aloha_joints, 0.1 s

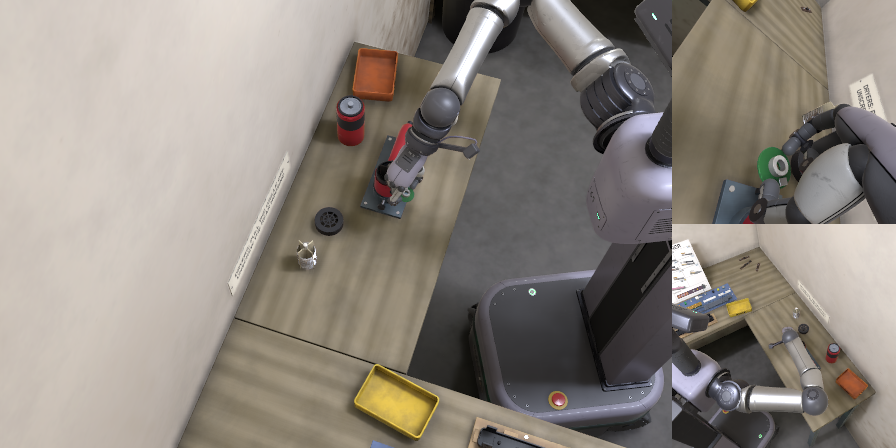R joints 119 67 54 126 -100 -42 23, 445 -119 93, 0 0 -100, 77 64 0, 17, tips 14 19 91, 14 58 92, 5 38 53, -8 35 47. Torso joints 713. Camera 627 664 1480, -3 -47 -88, -99 11 -3
[2.082, 1.165, 0.947, 2.199, -1.741, -0.728, 0.400, 0.21, 0.014, 0.019, 0.091, 0.014, 0.058, 0.092, 0.005, 0.038, 0.053, -0.008, 0.035, 0.047, 0.713]

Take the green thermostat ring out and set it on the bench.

[1.938, 1.058, 0.934, 2.177, -1.815, -0.590, 0.338, 0.01, 0.014, 0.022, 0.090, 0.015, 0.052, 0.090, 0.005, 0.038, 0.053, -0.008, 0.035, 0.047, 0.712]
